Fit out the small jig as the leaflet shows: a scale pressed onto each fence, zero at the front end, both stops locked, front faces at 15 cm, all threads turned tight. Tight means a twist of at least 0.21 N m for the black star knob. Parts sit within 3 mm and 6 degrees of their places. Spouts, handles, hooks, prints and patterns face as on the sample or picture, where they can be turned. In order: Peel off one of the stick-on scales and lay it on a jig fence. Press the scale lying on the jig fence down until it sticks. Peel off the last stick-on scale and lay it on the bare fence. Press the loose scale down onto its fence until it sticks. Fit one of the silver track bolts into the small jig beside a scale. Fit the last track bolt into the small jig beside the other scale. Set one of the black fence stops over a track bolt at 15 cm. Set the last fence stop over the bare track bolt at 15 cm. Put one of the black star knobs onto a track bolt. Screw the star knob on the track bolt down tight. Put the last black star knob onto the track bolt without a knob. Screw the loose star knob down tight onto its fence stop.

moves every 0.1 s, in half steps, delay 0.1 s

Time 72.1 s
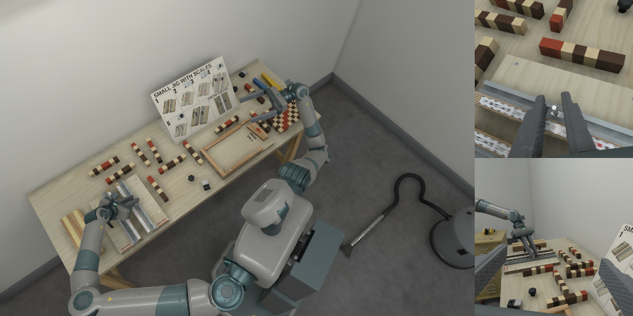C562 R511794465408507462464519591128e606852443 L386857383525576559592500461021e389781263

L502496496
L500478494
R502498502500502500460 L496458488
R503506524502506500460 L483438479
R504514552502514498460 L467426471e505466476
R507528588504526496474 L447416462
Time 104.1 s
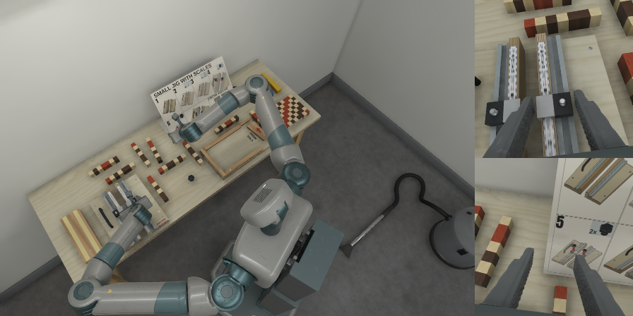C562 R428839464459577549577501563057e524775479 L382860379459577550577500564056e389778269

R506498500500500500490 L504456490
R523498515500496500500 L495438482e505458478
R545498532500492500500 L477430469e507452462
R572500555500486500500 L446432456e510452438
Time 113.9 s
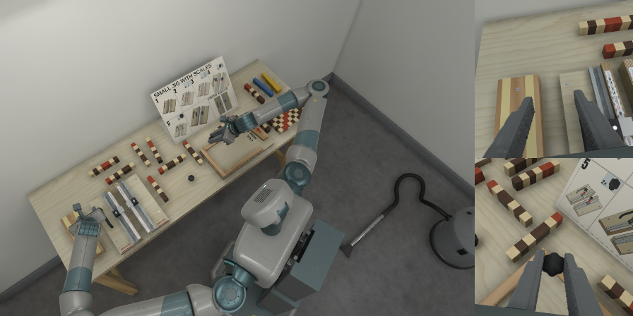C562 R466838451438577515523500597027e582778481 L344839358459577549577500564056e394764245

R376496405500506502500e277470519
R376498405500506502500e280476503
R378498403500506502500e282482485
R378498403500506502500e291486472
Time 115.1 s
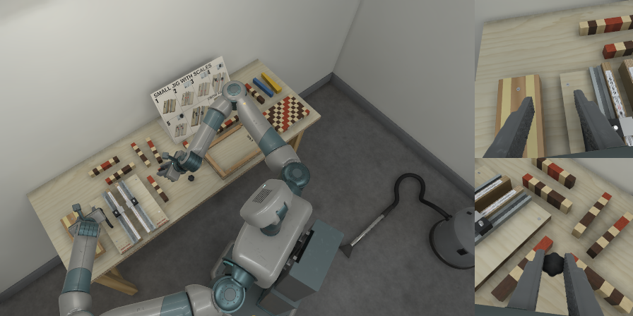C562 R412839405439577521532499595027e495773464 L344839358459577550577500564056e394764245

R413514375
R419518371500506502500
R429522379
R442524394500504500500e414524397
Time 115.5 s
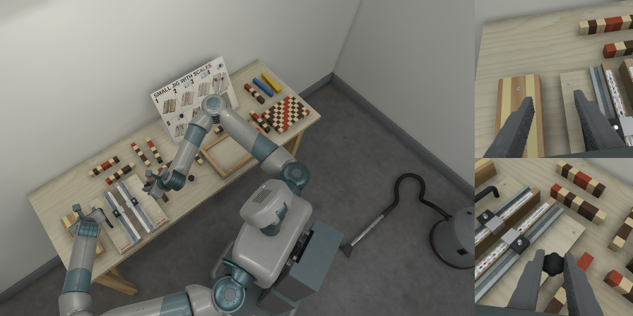C562 R399842386440577522534500594027e476775446 L344839357459577550577500564056e394765245

R459518422
R478510453
hold
hold
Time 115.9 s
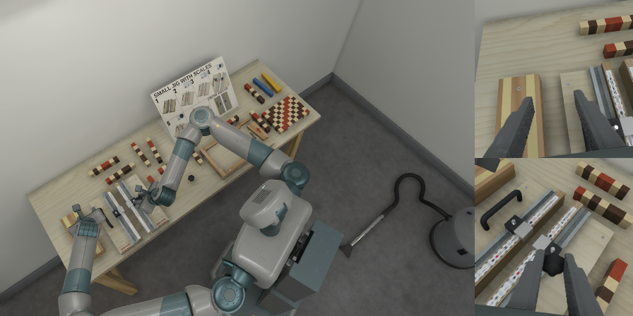C562 R393845377440577523535500593027e469777437 L344839357459577550577499564056e394764245

hold
hold
hold
hold
hold
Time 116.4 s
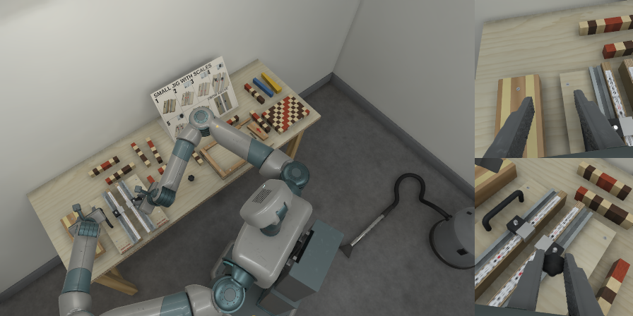C562 R393845376440577523535500594027e468777437 L344839357459577550577499564056e394764245

R506500504
hold
hold
hold
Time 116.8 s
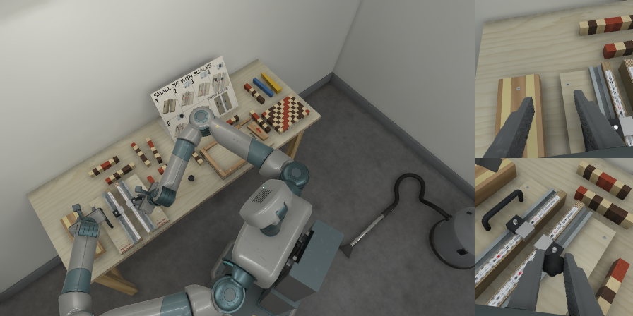C562 R393845377440577523535500594027e469778437 L344839357459577550577499564056e394764245

hold
R488502508
R473504513
R461510519
R457514518500500502500
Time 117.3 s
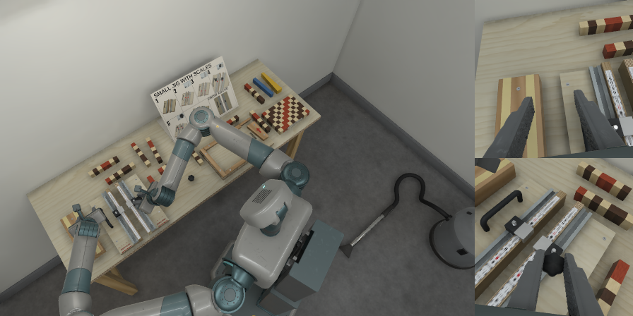C562 R391846378440577523535500594027e468778437 L344839357459577550577499564056e394764245

R459520518
R467526515
R480524511
R490520506
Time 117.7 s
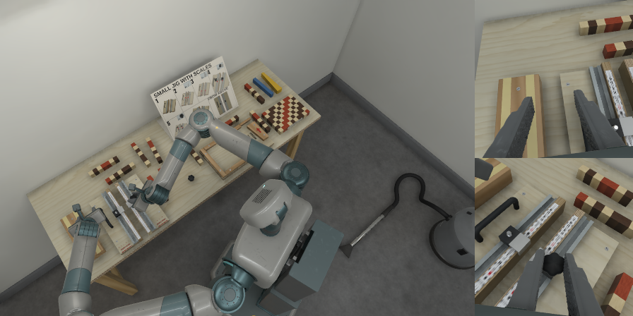C562 R385849380440576523536500593027e468781437 L344839357459577550577499564056e394764245

R496514504
R502512500
R504508500
R504504500
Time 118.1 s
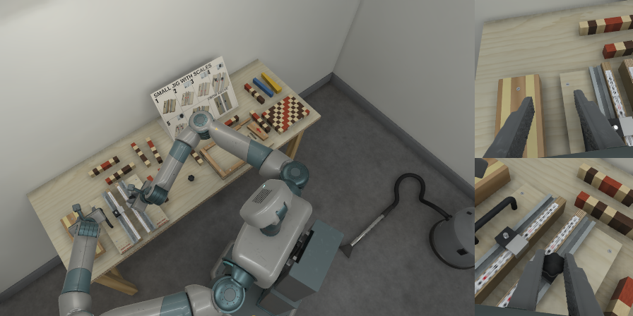C562 R384852381439576523535500594027e468783436 L344839358459577550577499564056e394764245

hold
hold
R502500500500500500519
hold
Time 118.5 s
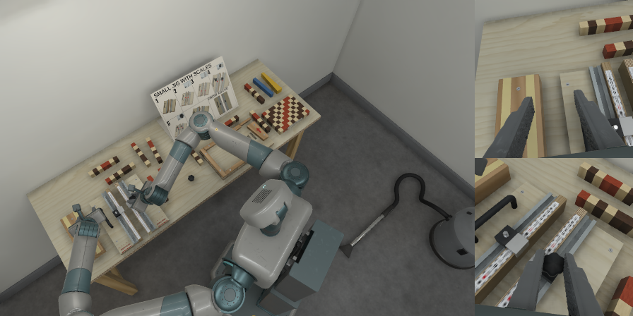C562 R384852381439576523535500594044e468783436 L344839357459577550577499564056e394764245

hold
hold
R508486500
R514466497e502476502
R518452497e502466502
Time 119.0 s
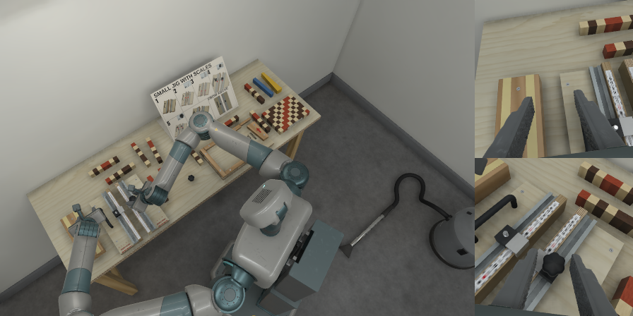C562 R384852381439576523535500594046e468783437 L344839357459577550577499564056e394764245

R514454497
R508466498498500496500
R502482500496500488500
R500492502493500478500
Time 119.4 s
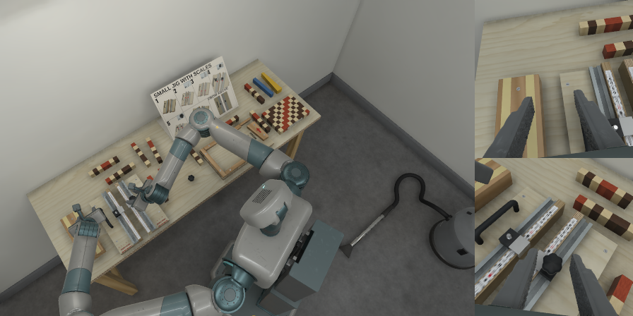C562 R386846380440577523535500594046e468778437 L344839357459577550577499564056e394764245

R500498502487500467500
R502500500484500459500
R504502500482500453500
R508502498482500451500
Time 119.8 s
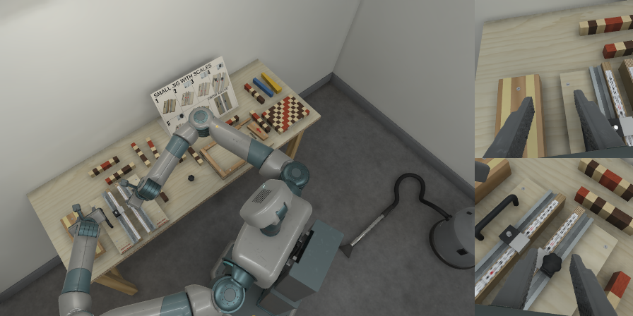C562 R385846380454587518535500593046e467776435 L344839357459577550577499564056e394764245

R512502496480500451500
R516502495480500451500
R516500495480500451500
R516500495482500455500
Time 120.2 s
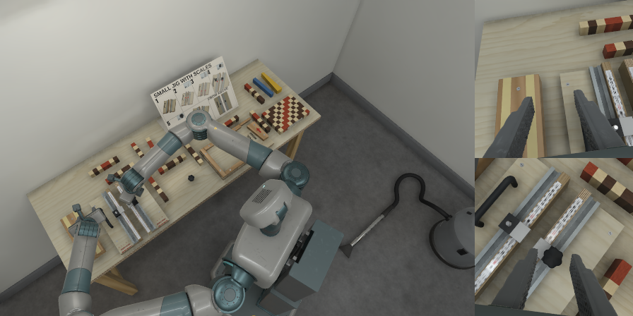C562 R386847380478597509536500593046e464777430 L344839357459577550577499564056e394764245

R514498495485500461500
R512498494491488472500
R510498496495468484500
R508498498498436492500
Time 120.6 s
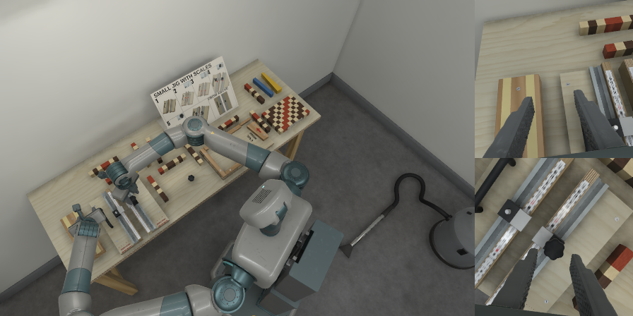C562 R388847379498600501533500594046e461778425 L344839357459577550577499564056e394764245

R504498500500402498500
R504498500500374500500
R502498500500358500500
R504498500500352500500
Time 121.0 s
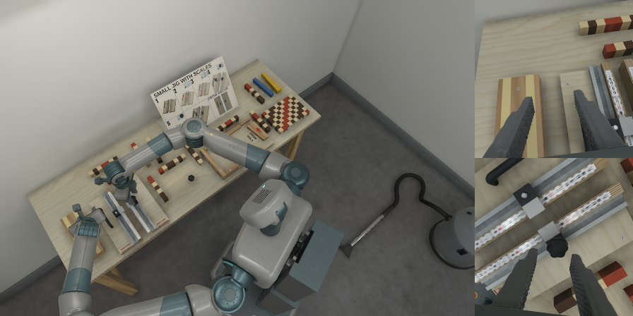C562 R388847379499600500485500599046e461779424 L344839358459577550577500564056e394764245

R504498502500350500500
R504498500500350500500
R504498502500350500500
R502498500500350500500
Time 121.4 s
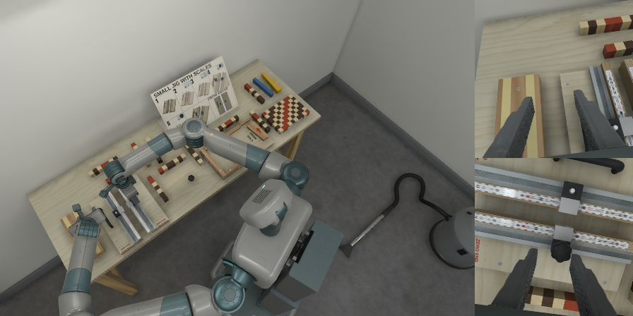C562 R388847379500600500420500560046e461779425 L344839357459577550577499564056e394764245

R502498500500350500500
R500498502500348500500
R498498504500348500500
R494498504500348500500
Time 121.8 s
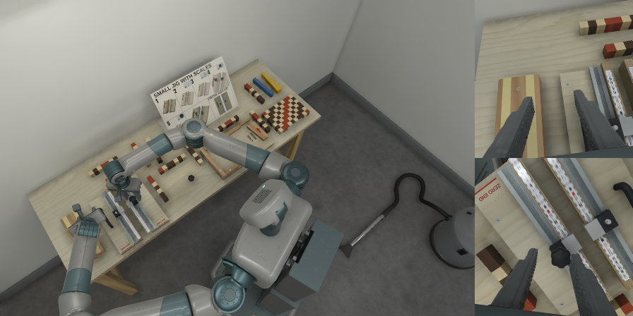C562 R388847379500600500401500486046e461780424 L344839357459577550577499564056e394764245

R492498504500350500500
R492500504500362500500
R492502504500382500500
R494508504500414500500
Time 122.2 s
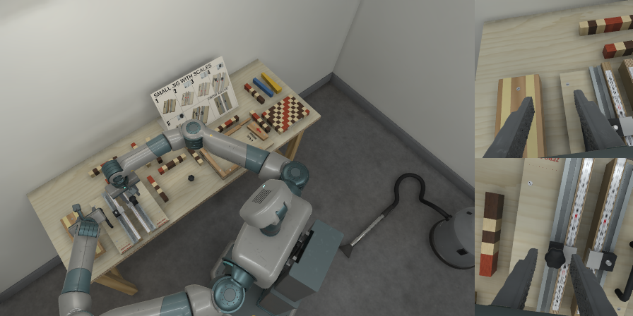C562 R386847380501600500438500421046e460780422 L344839357459577550577499564056e394764245

R498516504500448500500
R500528502
R502536502
R502534500
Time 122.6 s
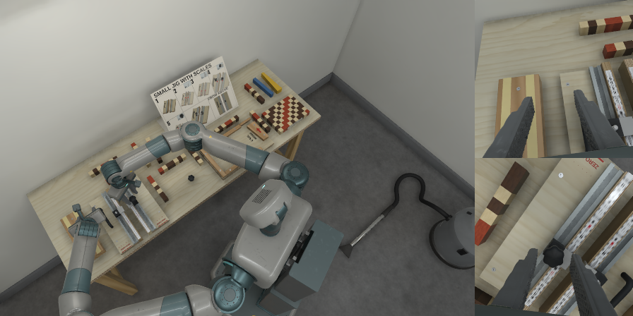C562 R386850380501600500464500407046e460782422 L344839357459577550577499564056e394764245

hold
R504510500500500502493
hold
R504500502500500502493
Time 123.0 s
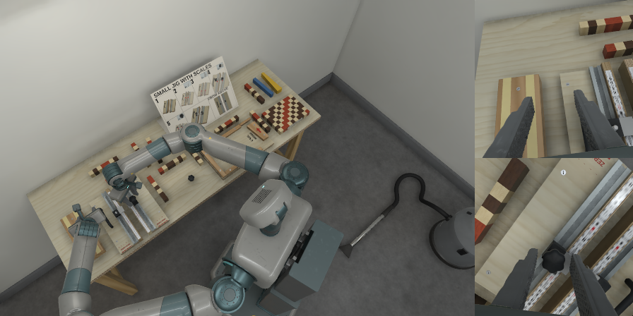C562 R385854380501600500464500407039e460784422 L344839358459577550577499564056e394764245

hold
R504498500500500500493
hold
R504498500500500500493
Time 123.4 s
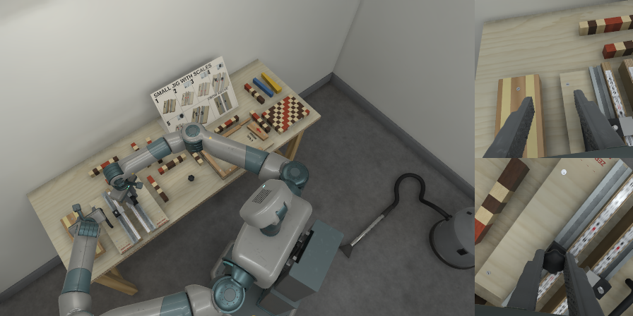C562 R386854380500600500464500407028e460784422 L344839358459577550577499564056e394764245

hold
hold
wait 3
R502498500500544500500
R502498500500590500500
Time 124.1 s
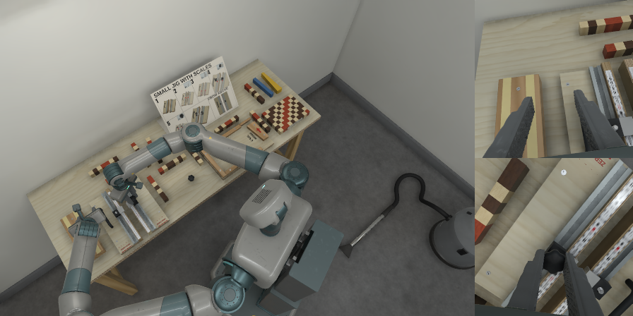C562 R386854380500600500464500407027e460784422 L344839357459577550577499564056e394764245

R502498500500630500500
R504498500500646500500
R504498500500652500500
R504498502500656500500
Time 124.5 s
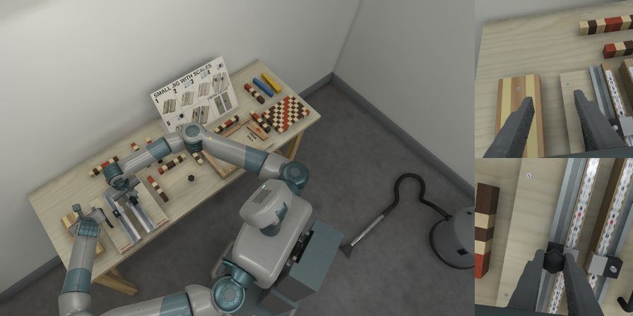C562 R385854380500600500416500445027e460784422 L344839357459577550577499564056e394764245

R504498502500656500500
R504498502500656500500
R504498502500656500500
R504498502500656500500
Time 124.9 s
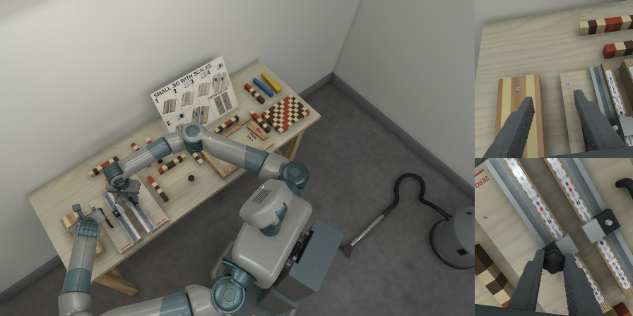C562 R385854380500600499403500523027e460784423 L344839357459577550577499564056e394764245

R504498502500658500500
R504498502500658500500
R504498502500658500500
R504498502500656498500
